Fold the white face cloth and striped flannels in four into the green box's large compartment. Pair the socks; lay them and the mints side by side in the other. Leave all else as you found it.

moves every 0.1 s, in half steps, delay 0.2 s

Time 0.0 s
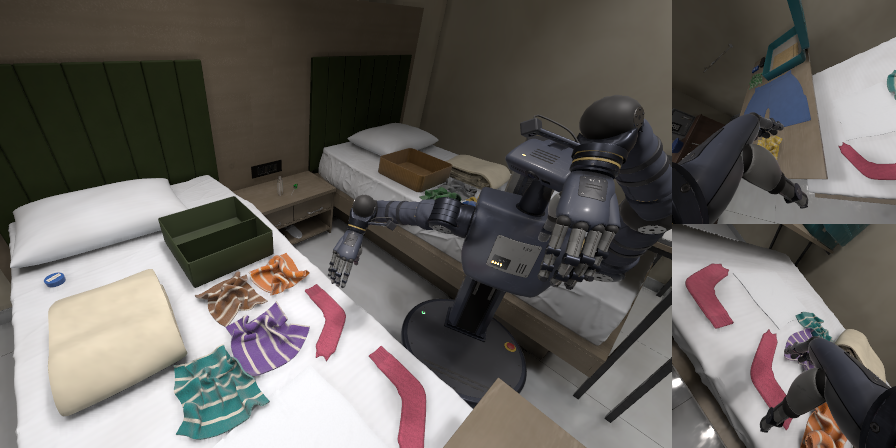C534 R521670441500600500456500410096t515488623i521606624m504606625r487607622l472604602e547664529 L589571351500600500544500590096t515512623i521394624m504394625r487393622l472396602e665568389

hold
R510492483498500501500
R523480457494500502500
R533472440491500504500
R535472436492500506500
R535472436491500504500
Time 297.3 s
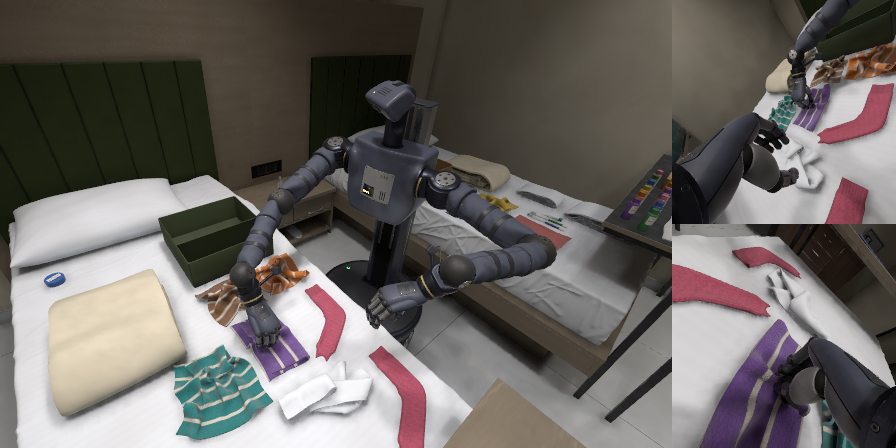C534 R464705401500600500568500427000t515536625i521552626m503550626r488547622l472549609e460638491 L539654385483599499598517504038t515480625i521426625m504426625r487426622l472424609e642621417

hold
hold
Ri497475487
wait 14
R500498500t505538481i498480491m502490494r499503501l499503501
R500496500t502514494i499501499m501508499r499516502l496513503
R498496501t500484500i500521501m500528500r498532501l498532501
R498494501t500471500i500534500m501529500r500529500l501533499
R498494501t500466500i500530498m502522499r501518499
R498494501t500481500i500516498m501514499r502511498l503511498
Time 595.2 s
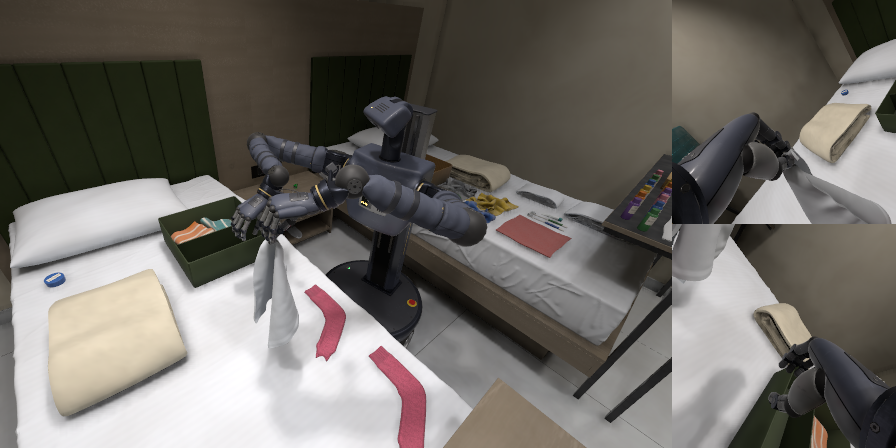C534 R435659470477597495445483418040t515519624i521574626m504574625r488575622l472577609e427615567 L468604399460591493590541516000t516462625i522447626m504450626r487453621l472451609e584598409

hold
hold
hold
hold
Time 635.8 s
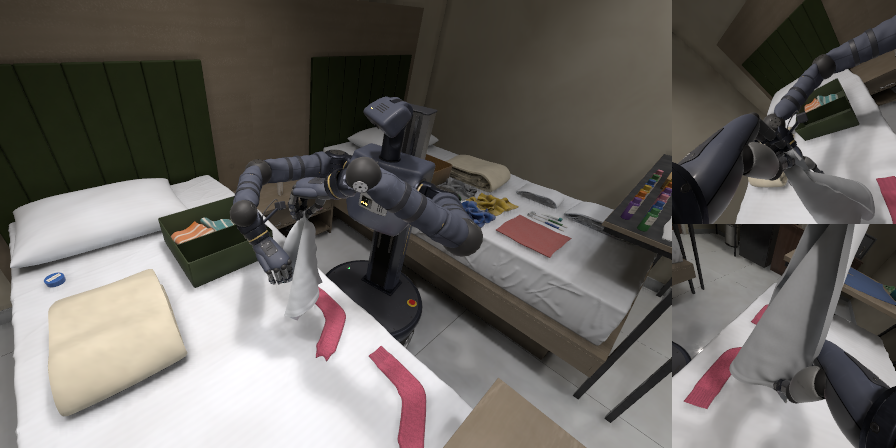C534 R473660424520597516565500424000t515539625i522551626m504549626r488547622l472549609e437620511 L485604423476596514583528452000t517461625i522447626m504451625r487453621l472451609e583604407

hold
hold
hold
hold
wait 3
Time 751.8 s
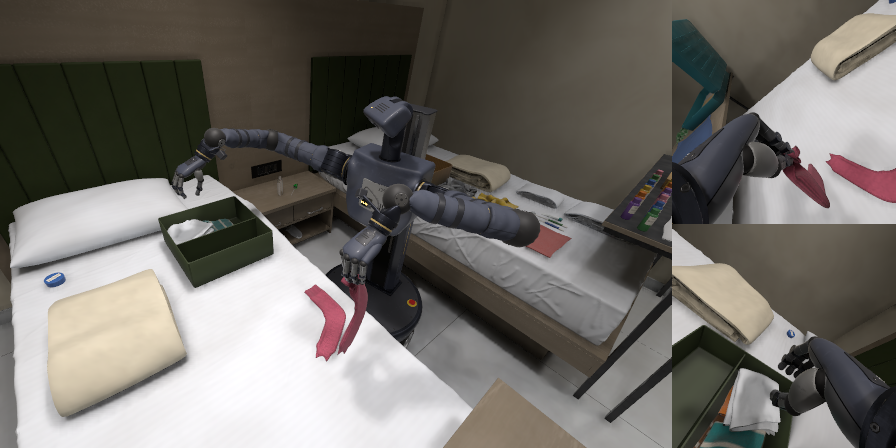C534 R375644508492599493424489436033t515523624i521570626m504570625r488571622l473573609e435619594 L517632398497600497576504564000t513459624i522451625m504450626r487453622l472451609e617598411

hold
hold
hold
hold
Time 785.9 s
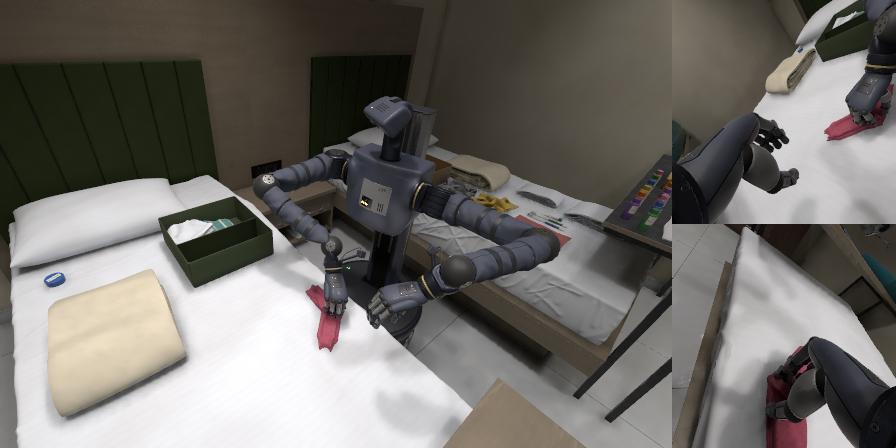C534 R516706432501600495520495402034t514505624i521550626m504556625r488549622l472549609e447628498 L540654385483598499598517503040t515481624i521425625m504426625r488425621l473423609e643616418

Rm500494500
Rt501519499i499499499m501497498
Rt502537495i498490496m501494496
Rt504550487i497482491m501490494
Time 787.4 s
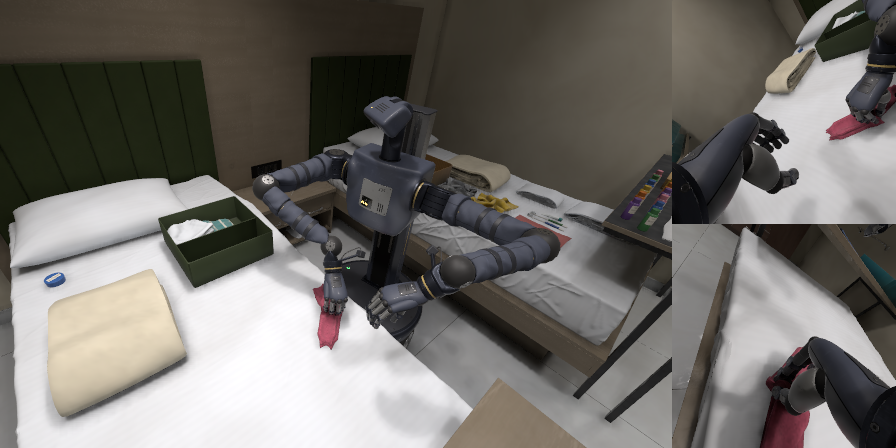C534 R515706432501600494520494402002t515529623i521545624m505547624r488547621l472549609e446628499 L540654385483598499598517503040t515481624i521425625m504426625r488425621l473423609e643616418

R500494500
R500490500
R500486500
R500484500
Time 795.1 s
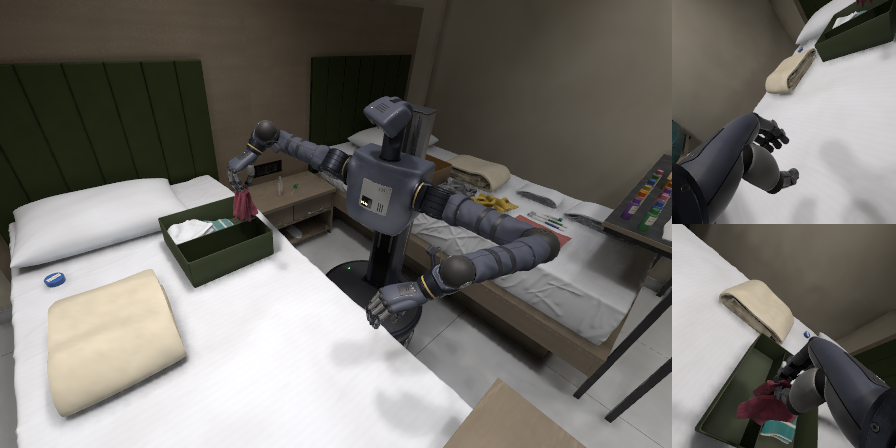C534 R424633502495600496423493436002t511530623i521545624m504548626r488547621l472549609e436616595 L540654385483598499598517503040t515481624i521425625m504426625r488425621l473423609e643616418

hold
hold
hold
hold
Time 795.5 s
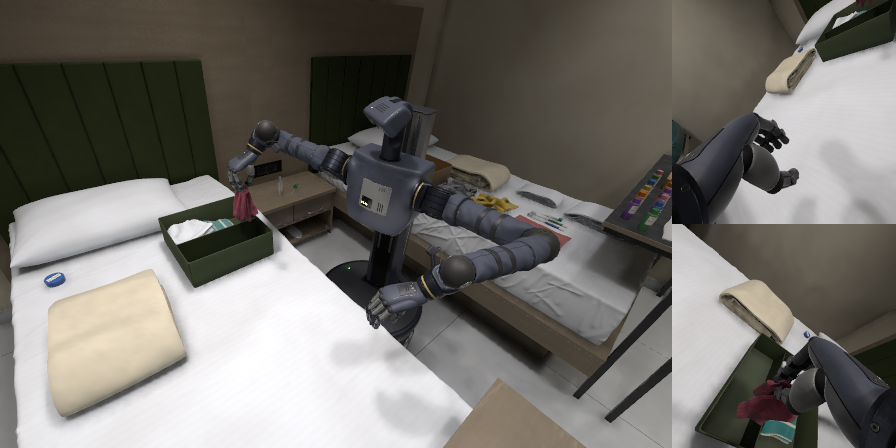C534 R424633502495600496423493436002t511530623i521545624m504548626r488547621l472549609e436616595 L540654385483598499598517503040t515481624i521425625m504426625r488425621l473423609e643616418

R503520500
R507540503
R508550504
R508548504
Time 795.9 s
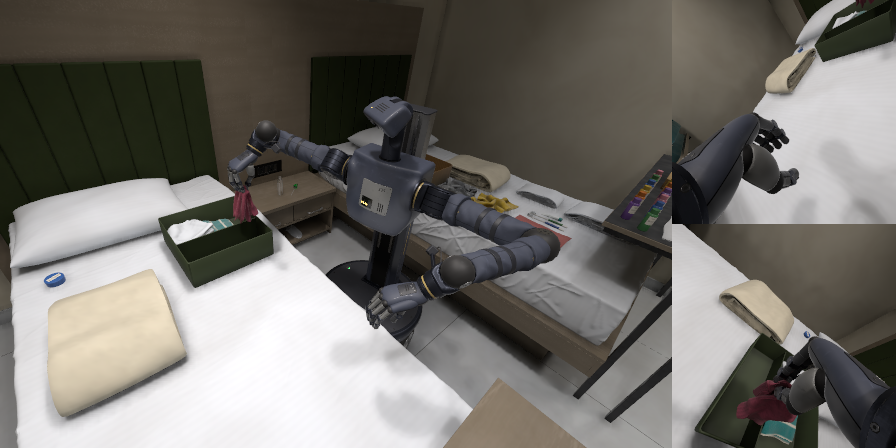C534 R424634502495600496424493436002t511530623i521545624m504548626r488547621l472549609e436617595 L540654385483598499598517503040t515481624i521425625m504426625r488425621l473423609e643616418

R507548503
R508548501
R508548501
R508548504
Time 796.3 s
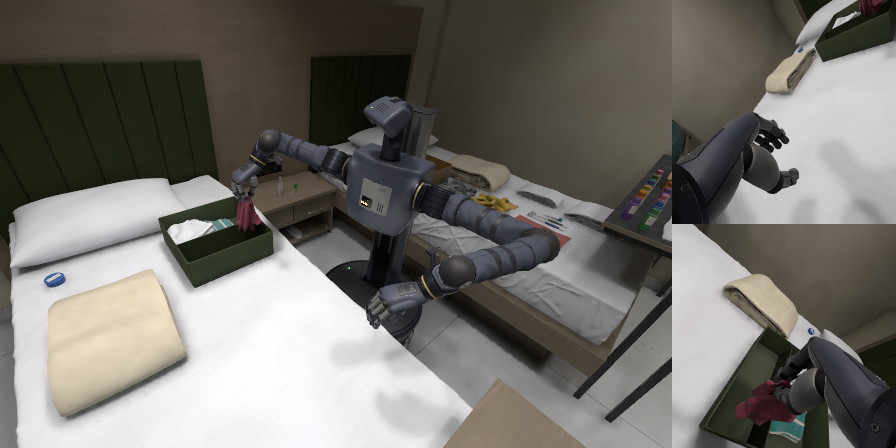C534 R426645503495600496424493436002t511530623i521545624m504548626r488547621l472549609e438621598 L540654385483598499598517503040t515481624i521425625m504426625r488425621l473423609e643616418

R506544505
R506540505
R506540505
R506540505
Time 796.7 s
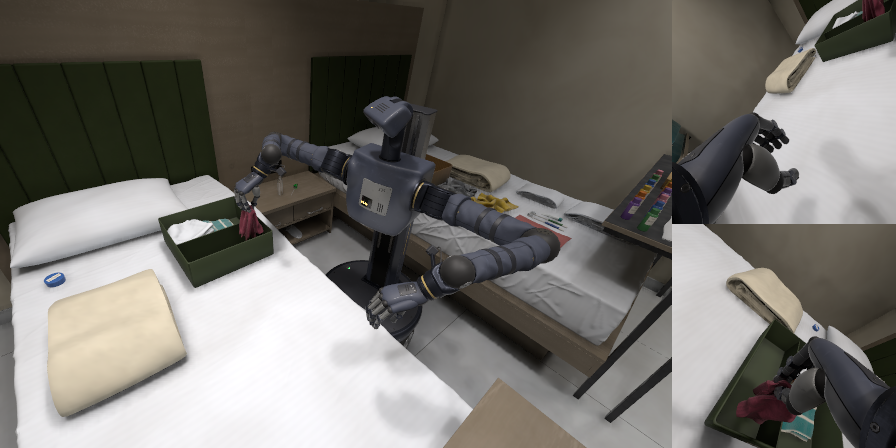C534 R427655503495600496423493436002t511530623i521545624m504548626r488547621l472549609e439624600 L540654385483598499598517503040t515481624i521425625m504426625r488425621l473423609e643616418

R505538504
R505538504
R499532498
R490522493
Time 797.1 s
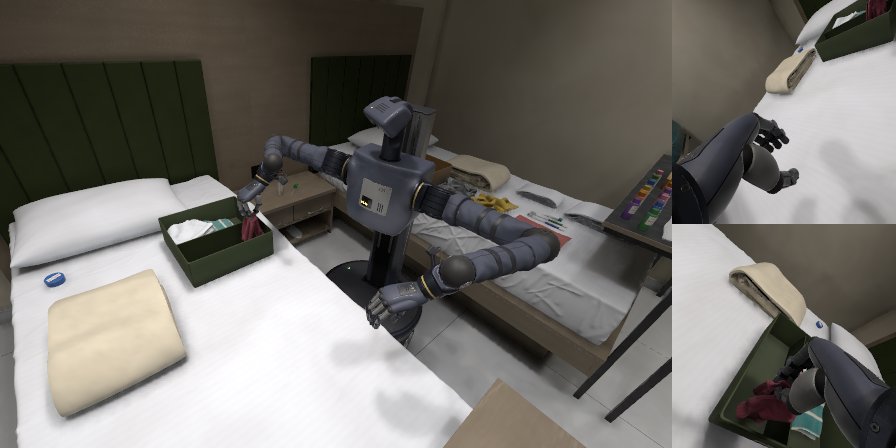C534 R428663504495600496423493436002t511530623i521545624m504548626r488547621l472549609e440626602 L540654385483598499598517503040t515481624i521425625m504426625r488425621l473423609e643616418

R488520489
R486520488
R486520488498500501500
R486518490
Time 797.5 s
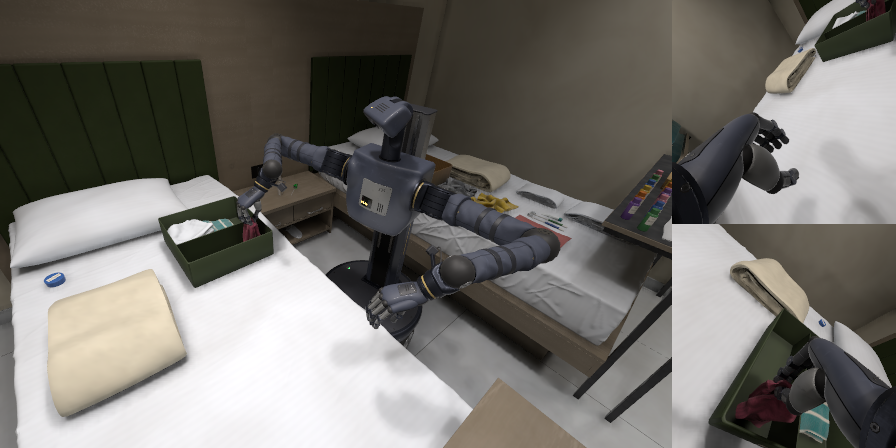C534 R427670503495600496423493436002t511530623i521545624m504548626r488547621l472549609e440626602 L540654385483598499598517503040t515481624i521425625m504426625r488425621l473423609e643616418

R486516490
R486512488
R488510486
R485512489498500501500
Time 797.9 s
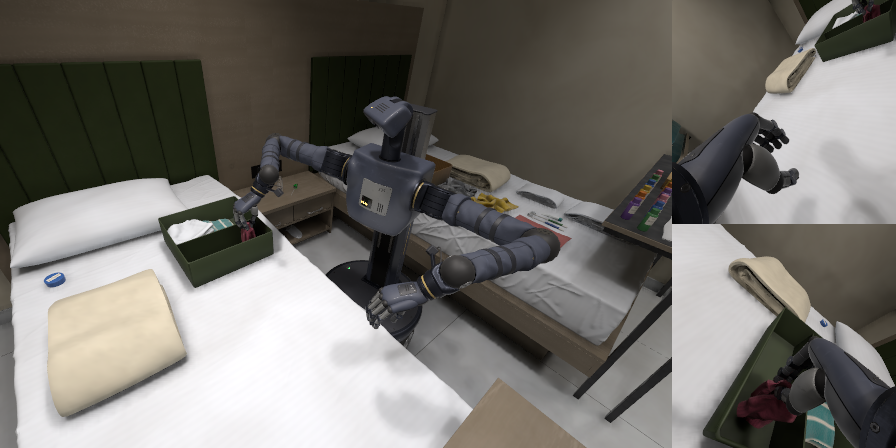C534 R424674501494600495424493436002t511530623i521545624m504548626r488547621l472549609e439626600 L540654385483598499598517503040t515481624i521425625m504426625r488425621l473423609e643616418

R486512490
R488512489
R486512488
R486512488
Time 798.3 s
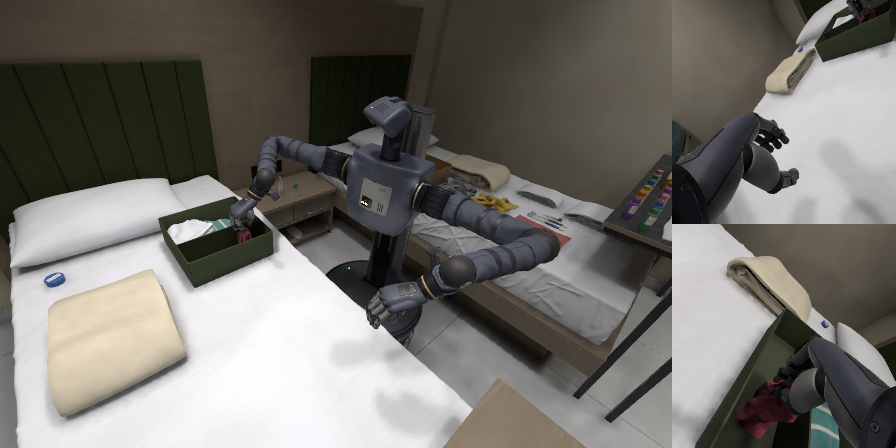C534 R421676498494600495424492436002t511530623i521545624m504548626r488547621l472549609e437625598 L540654385483598499598517503040t515481624i521425625m504426625r488425621l473423609e643616418

R485512489500500503500
R488510489
R493506493
hold
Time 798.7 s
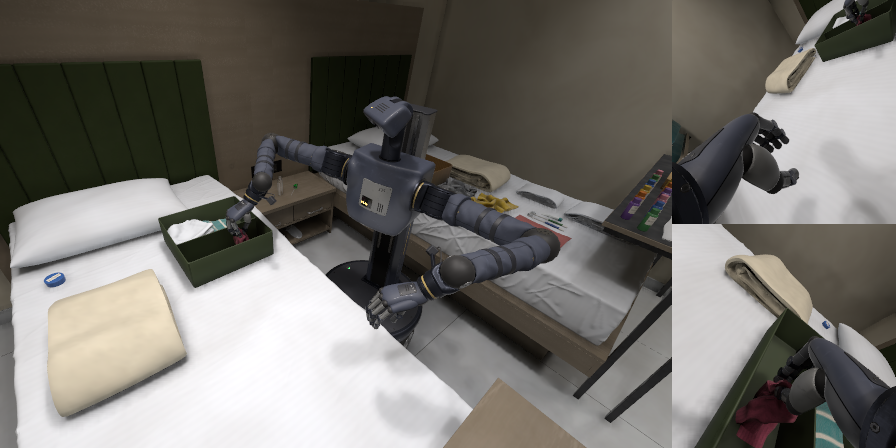C534 R418679495493600495424491436002t511530623i521545624m504548626r488547621l472549609e435624595 L540654385483598499598517503040t515481624i521425625m504426625r488425621l473423609e643616418

hold
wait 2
R493504497
R487510492
R485512489
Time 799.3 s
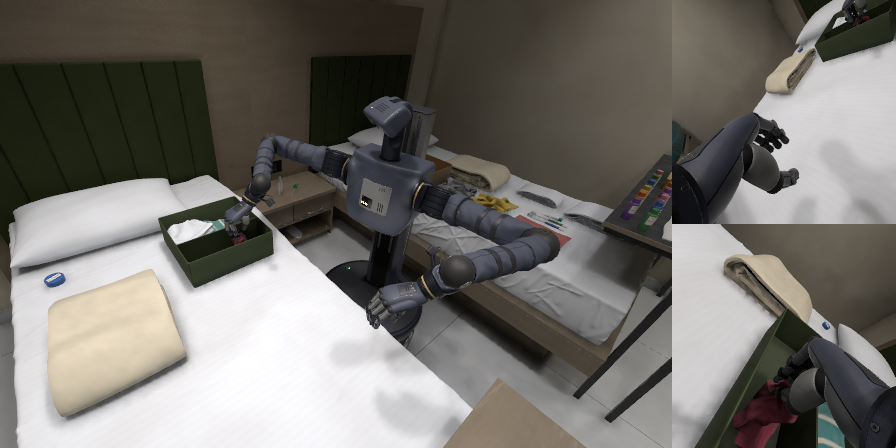C534 R417680494493600494424491436002t511530623i521545624m504548626r488547621l472549609e435623594 L540654385483598499598517503040t515481624i521425625m504426625r488425621l473423609e643616418

R485512489498502501500
R485510489
R485510489498500501500e495490486
R484512492
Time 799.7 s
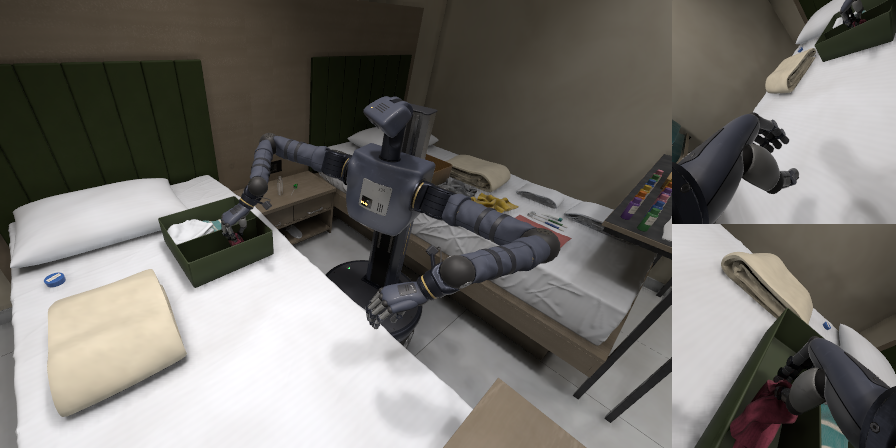C534 R414683492493600494424490436002t511530623i521545624m504548626r488547621l472549609e434623591 L540654385483598499598517503040t515481624i521425625m504426625r488425621l473423609e643616418

R485510489498500501500
R486514490
R487518492
R488520494498500501500
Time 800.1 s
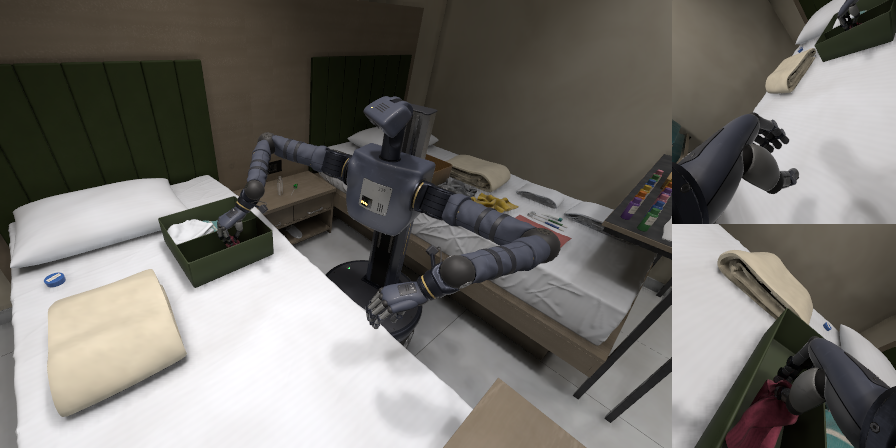C534 R411685490492599493424490436002t511530623i521545624m504548626r488547621l472549609e432622588 L540654385483598499598517503040t515481624i521425625m504426625r488425621l473423609e643616418

R487520492
R487520492
R486520490500500503500
R489518491e494512487
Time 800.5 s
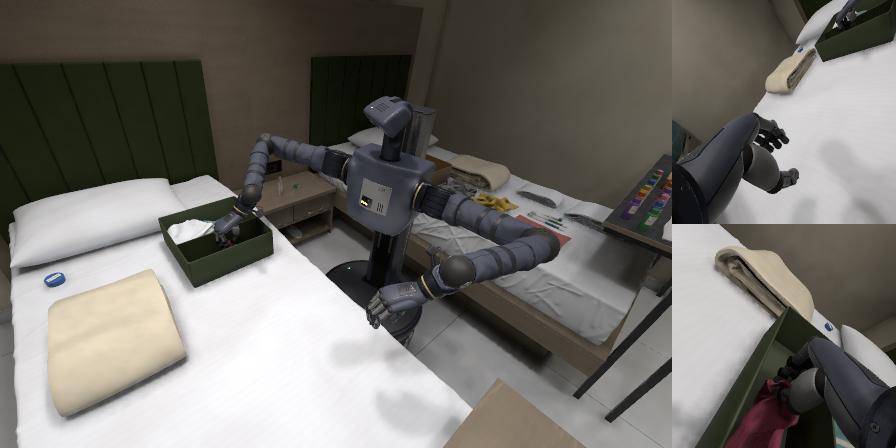C534 R408689488492599492424489436002t511530623i521545624m504548626r488547621l472549609e431622586 L540654385483598499598517503040t515481624i521425625m504426625r488425621l473423609e643616418

R490520493e496510491
R492520496
R492518496498500501500
R494522499
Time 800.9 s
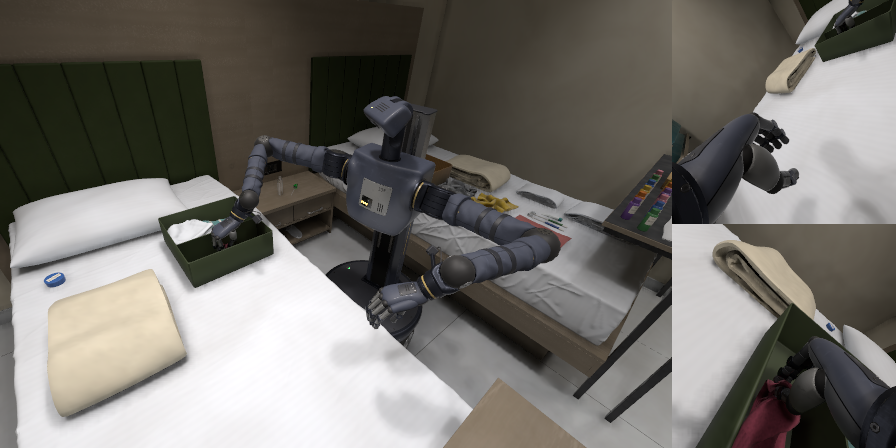C534 R405693486490599492424488436002t511530623i521545624m504548626r488547621l472549609e430623583 L540654385483598499598517503040t515481624i521425625m504426625r488425621l473423609e643615418

R496522498498500501500
R494520499
R494520499
R497512500498500501500
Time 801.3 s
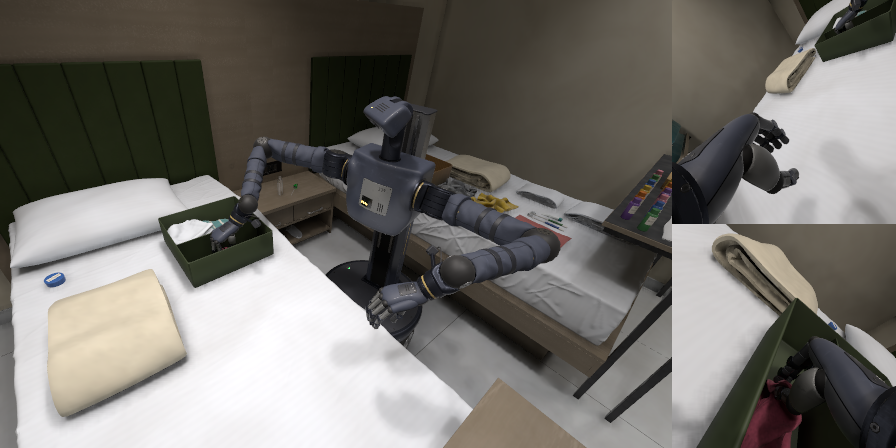C534 R404698485490599491424487436002t511530623i521545624m504548626r488547621l472549609e429624581 L540654385483598499598517503040t515481624i521425625m504426625r488425621l473423609e643616418

R500504500
hold
hold
R500504500t508536484
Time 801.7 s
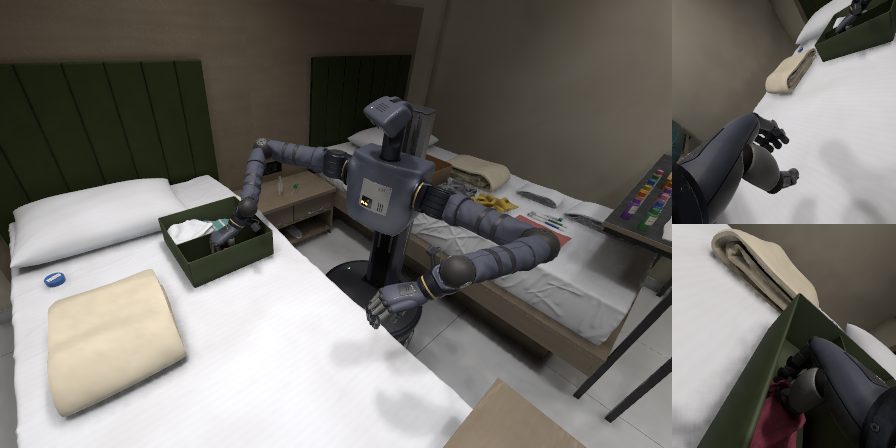C534 R403701485489599491425486436002t511530623i521545624m504548626r488547621l472549609e429625580 L540654385483598499598517503040t515481624i521425625m504426625r488425621l473423609e643616418

R500510500t506528490i499491495m501496496r499506501l499506501
R499508498t504508498i500511501m500511499r499515501l498515501
R498504497498500504500t504492502i501525502m500520501r499523501l500521500
R496502498t504488502i500522501m500516500r500516500l501520499
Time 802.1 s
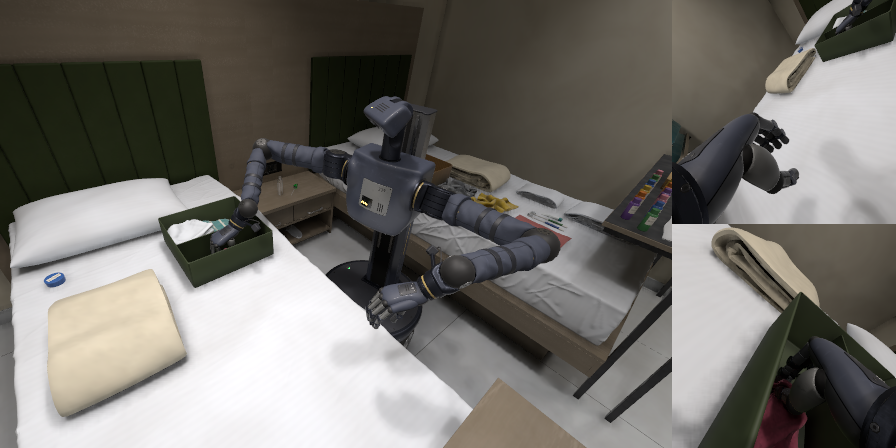C534 R403702485489599491424486436002t511530623i521545624m504549626r487548621l472550610e429625580 L540654385483598499598517503040t515481624i521425625m504426625r488425621l473423609e643616418

R496500498497500502500t502485502i500520500m500516500r501509499l502512499
R495498496495502503500t501494500i500508500m500507499r501505499l501506499
R495498496496502505500t500497500i500502500
R497498495498500504500
